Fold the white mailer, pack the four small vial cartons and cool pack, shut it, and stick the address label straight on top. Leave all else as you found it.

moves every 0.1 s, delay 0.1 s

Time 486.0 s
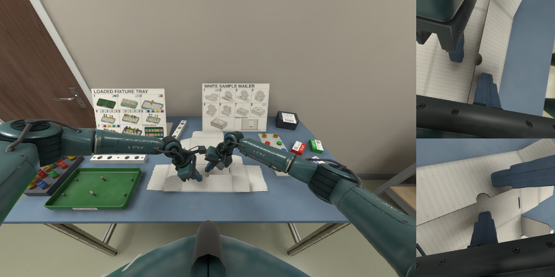C540 R503632352455589501411455502000e580575298 L491632336543590500499500400000e410549304 E500540

R548501519500500486500
R549502519499500486500
R549501519499500486500
R549501519500500486500
R548502519500500485500
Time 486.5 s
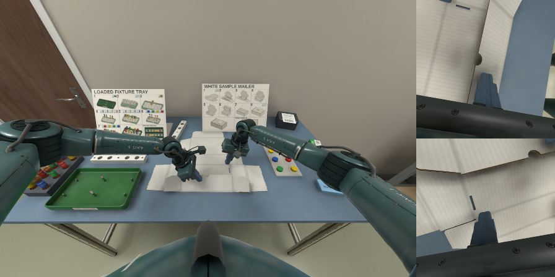C540 R529632362479598500402479502000e583568301 L491632336543590500499500400000e410549304 E500540

R548503519500500485500
R541506517500500487500
R528515511500500491500
R512522505
R503522502
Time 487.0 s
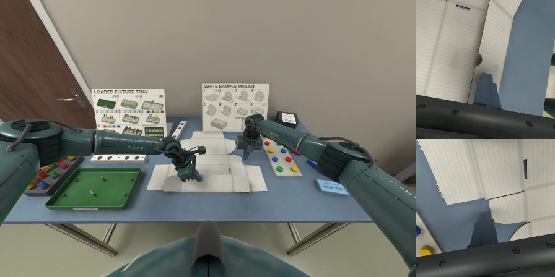C540 R549636369500600500400500502000e579566303 L491632336543590500499500400000e410549304 E500540

R500515501
R500508501
R500506500
hold
hold
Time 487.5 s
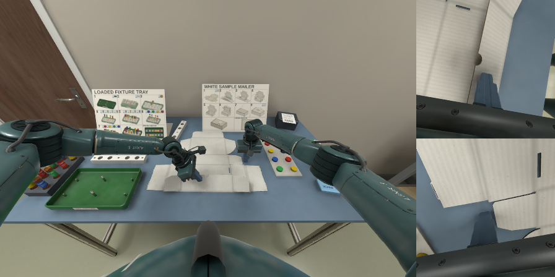C540 R550640370500600500400500502000e578567303 L491632336543590500499501400000e410549304 E500540

R495504501
R490502501
R488501501
R492500501
R494494501
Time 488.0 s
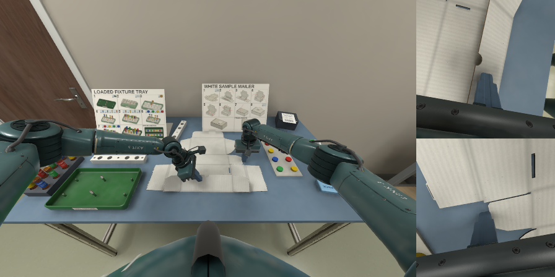C540 R547640370501600500400501502000e576567303 L491632336542591500499500400000e410549304 E500540

R493487500
R491481500
R490481499
R500492499
R511506499
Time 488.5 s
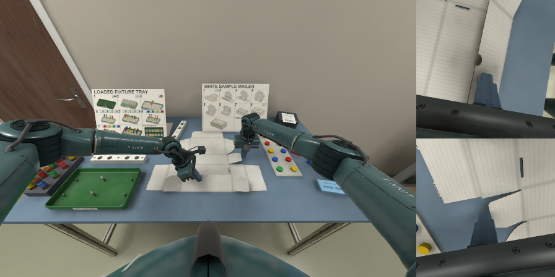C540 R546633370501600500400501502000e578564304 L491632336542591500499500400000e410549304 E500540

R512517500
R506522501
R500515500
hold
hold
